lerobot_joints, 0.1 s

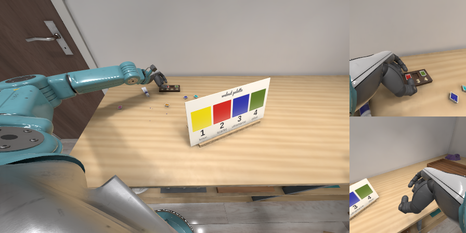R joints 102 79 -62 93 -69 61 -142, 583 -364 1046, 11 73 -68, 99 -15 0, 18, tips 16 24 107, 17 70 108, 6 44 74. L joints 61 76 -53 104 48 -37 94, 635 383 829, 42 -54 -73, -79 -61 -1, 15, tips 18 -26 107, 17 -68 107, 6 -43 74. Torso joints 150. Base. Head 34 49. Camera 206 44 1198, 54 37 -75, 56 -83 0
{"right_j1.pos": 102.3, "right_j2.pos": 79.3, "right_j3.pos": -61.8, "right_j4.pos": 93.2, "right_j5.pos": -68.5, "right_j6.pos": 60.5, "right_j7.pos": -141.8, "right_grip.pos": 18, "right_thumb_x.pos": 16.5, "right_thumb_y.pos": 24.2, "right_thumb_z.pos": 106.6, "right_index_x.pos": 16.9, "right_index_y.pos": 69.8, "right_index_z.pos": 107.7, "right_middle_x.pos": 6.3, "right_middle_y.pos": 43.6, "right_middle_z.pos": 74.4, "left_j1.pos": 60.7, "left_j2.pos": 75.6, "left_j3.pos": -52.6, "left_j4.pos": 104.4, "left_j5.pos": 48.4, "left_j6.pos": -36.6, "left_j7.pos": 94.2, "left_grip.pos": 15, "left_thumb_x.pos": 17.6, "left_thumb_y.pos": -25.8, "left_thumb_z.pos": 106.8, "left_index_x.pos": 17.2, "left_index_y.pos": -67.6, "left_index_z.pos": 107.4, "left_middle_x.pos": 6.5, "left_middle_y.pos": -43.2, "left_middle_z.pos": 74.1, "t1.pos": 150.3, "forward.pos": 0.0, "left.pos": 0.0, "turn_left.pos": 0.0, "pan.pos": 34.1, "tilt.pos": 49.0}

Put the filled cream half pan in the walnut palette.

{"right_j1.pos": 102.3, "right_j2.pos": 79.3, "right_j3.pos": -61.8, "right_j4.pos": 93.2, "right_j5.pos": -68.5, "right_j6.pos": 60.5, "right_j7.pos": -141.8, "right_grip.pos": 19, "right_thumb_x.pos": 16.6, "right_thumb_y.pos": 23.2, "right_thumb_z.pos": 105.9, "right_index_x.pos": 16.6, "right_index_y.pos": 69.7, "right_index_z.pos": 107.7, "right_middle_x.pos": 6.3, "right_middle_y.pos": 43.7, "right_middle_z.pos": 74.6, "left_j1.pos": 62.5, "left_j2.pos": 76.6, "left_j3.pos": -52.6, "left_j4.pos": 104.4, "left_j5.pos": 54.2, "left_j6.pos": -35.8, "left_j7.pos": 87.8, "left_grip.pos": 16, "left_thumb_x.pos": 17.6, "left_thumb_y.pos": -24.8, "left_thumb_z.pos": 105.8, "left_index_x.pos": 17.2, "left_index_y.pos": -68.6, "left_index_z.pos": 107.3, "left_middle_x.pos": 6.5, "left_middle_y.pos": -43.3, "left_middle_z.pos": 73.5, "t1.pos": 150.3, "forward.pos": -0.1, "left.pos": 0.2, "turn_left.pos": 0.0, "pan.pos": 34.0, "tilt.pos": 49.0}
